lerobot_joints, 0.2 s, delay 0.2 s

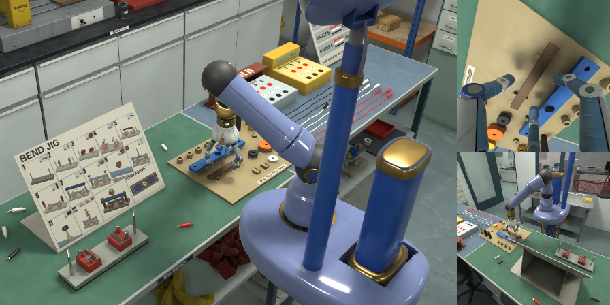R joints -27 52 -55 113 59 48 -60, 471 -118 57, 0 -2 -100, 100 -3 0, 72, tips 0 -44 147, 38 22 147, -38 22 147. Torso joints 595. Base. Camera -541 1114 1218, 51 -64 -58, -75 -66 5
{"j1.pos": -27.0, "j2.pos": 52.2, "j3.pos": -55.4, "j4.pos": 113.0, "j5.pos": 58.7, "j6.pos": 48.2, "j7.pos": -60.4, "grip.pos": 51, "thumb_x.pos": 0.0, "thumb_y.pos": -44.2, "thumb_z.pos": 146.5, "index_x.pos": 38.3, "index_y.pos": 22.2, "index_z.pos": 146.6, "middle_x.pos": -38.0, "middle_y.pos": 22.0, "middle_z.pos": 146.8, "t1.pos": 595.2, "forward.pos": 0.0, "left.pos": 0.0, "turn_left.pos": 0.0}

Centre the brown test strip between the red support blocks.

{"j1.pos": -24.8, "j2.pos": 54.3, "j3.pos": -52.3, "j4.pos": 112.6, "j5.pos": 61.1, "j6.pos": 46.3, "j7.pos": -61.5, "grip.pos": 43, "thumb_x.pos": 0.0, "thumb_y.pos": -36.2, "thumb_z.pos": 146.5, "index_x.pos": 31.5, "index_y.pos": 18.4, "index_z.pos": 145.7, "middle_x.pos": -30.8, "middle_y.pos": 17.7, "middle_z.pos": 145.9, "t1.pos": 595.3, "forward.pos": 0.1, "left.pos": -0.2, "turn_left.pos": 0.0}
